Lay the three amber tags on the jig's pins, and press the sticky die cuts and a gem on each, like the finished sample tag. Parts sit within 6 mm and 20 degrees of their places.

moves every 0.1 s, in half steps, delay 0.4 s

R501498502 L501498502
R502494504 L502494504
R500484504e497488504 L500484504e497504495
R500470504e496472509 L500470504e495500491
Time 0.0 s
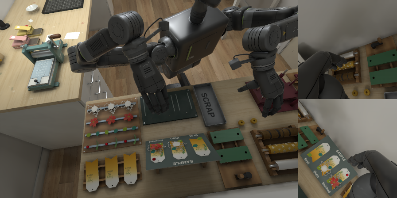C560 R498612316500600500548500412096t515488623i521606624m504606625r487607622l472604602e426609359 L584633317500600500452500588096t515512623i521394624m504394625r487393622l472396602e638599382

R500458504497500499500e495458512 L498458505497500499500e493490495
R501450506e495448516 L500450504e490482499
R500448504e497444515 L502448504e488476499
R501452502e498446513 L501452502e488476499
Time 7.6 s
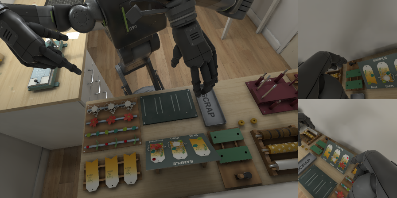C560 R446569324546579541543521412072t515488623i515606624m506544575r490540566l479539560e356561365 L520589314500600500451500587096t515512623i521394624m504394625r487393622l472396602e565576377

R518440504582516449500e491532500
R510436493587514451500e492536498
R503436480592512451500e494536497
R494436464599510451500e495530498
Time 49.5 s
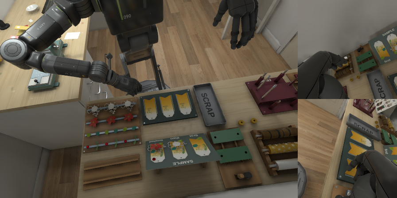C560 R465670361500599512600501490038t515510624i515583625m506543574r490540566l479539560e368600360 L554588355500600499471501596096t515512623i521394624m504394625r487393622l472396602e601573426

hold
hold
hold
hold
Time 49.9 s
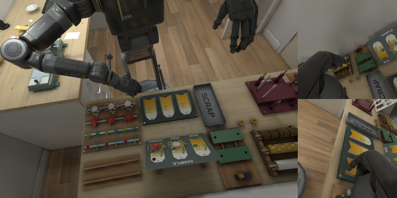C560 R465671359500599513599501490038t515510624i515583625m506543574r490540566l479539560e366600363 L554589352500600500472500596096t515512623i521394624m504394625r487393622l472396602e600573425

hold
hold
hold
Rt500498501i500502501
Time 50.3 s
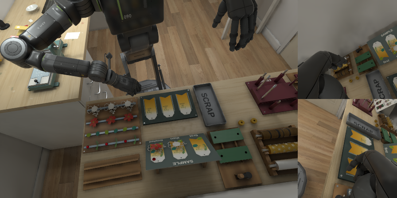C560 R465670360500599512599501490038t515510624i515583625m506543574r490540566l479539560e366600363 L554588353500600500472500596096t515512623i521394624m504394625r487393622l472396602e600573425

Rt500492501i500509501
Rt500485500i500516500
Rt500482498i500518498
Rt500486498
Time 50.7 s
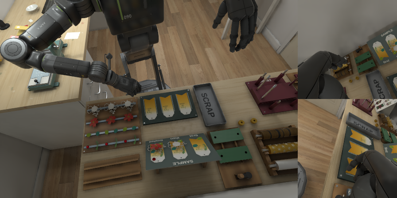C560 R465670360500599512599501490038t515510624i515584625m506543574r490540566l479539560e366600363 L554588353500600500472500596096t515512623i521394624m504394625r487393622l472396602e600573425

hold
hold
Ri500501500
Rt500501500i500499500
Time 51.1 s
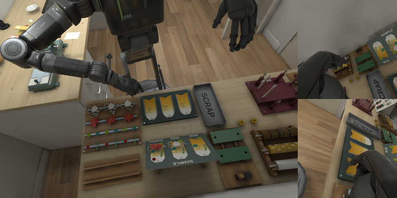C560 R465670360500599512599501490065t515493624i515603625m506543574r490540566l479539560e366600363 L554588353500600500472500596096t515512623i521394624m504394625r487393622l472396602e600573425

R494498494t500507501i500493501
R487498484500498500500t500512501i500489501
R480498475497492499500t500513500i500491500
R475498470497484499500t500512495i500494498
R469498464497480499500t500512488i500492490
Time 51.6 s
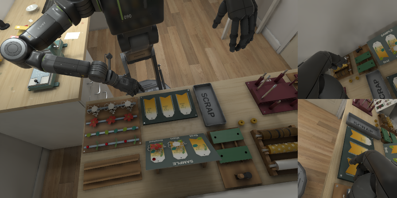C560 R465670360500599512599501490070t515488623i515604624m506543574r490540566l479539560e366600363 L554588353500600500472500596096t515512623i521394624m504394625r487393622l472396602e600573425

R467500459497474499500t500512484i500489483
R465500455497470499500t501510487i501490484
R464498454497468499500t501511493i501490491
R464498454496466497500t501510498i502490498
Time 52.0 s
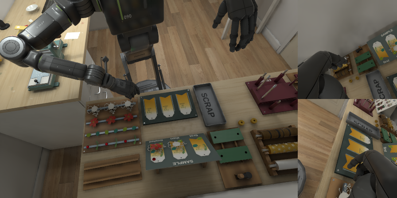C560 R461670355500599511600501495048t516504623i515590625m506543574r490540566l479539560e365599365 L554588353500600500472500596096t515512623i521394624m504394625r487393622l472396602e600573425

R464498454496464497500t500504500i500495500
R465498455496462497500i501495500
R464498454496462497500t500499500i500496500
R464498454496462497500e524500480
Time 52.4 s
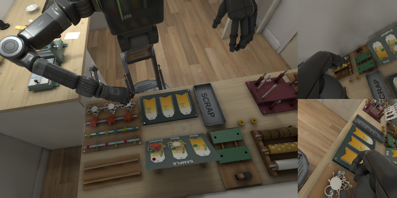C560 R453670346499600510599500516026t517519607i516576608m506543574r490540566l479539560e364600365 L554588353500600500472500596096t515512623i521394624m504394625r487393622l472396602e600573425

R465498455496460497500t500504499
R465498455496462497500t500501499
R462500455496462497500t500503499i500496499m500500498r500500498l500501498
R462500455498462496500t501502500i500499500m499500500r499500500l500501500
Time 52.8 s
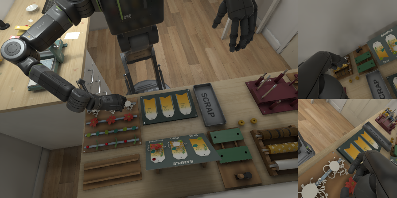C560 R446670335499600507591498541018t517523607i517568608m506543574r490540566l479539560e367601363 L554588353500600500472500596096t515512623i521394624m504394625r487393622l472396602e600573425

R464500454499464498500t500501500i500499499m499500500
R465504455497466499500t501501500i500502500m500500501r500500501l500500501
R465506455497468499500t500501500
R467510459499470498500
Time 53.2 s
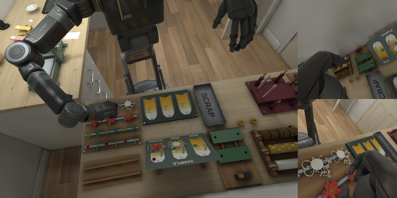C560 R438670325500600505576497565014t517525606i517566608m506543574r490540566l479539559e373602358 L554588353500600500472500596096t515512623i521394624m504394625r487393622l472396602e600573425

R470514462499474498500
R475518470499480498500
R480522476499484498500
R486524483498488501500
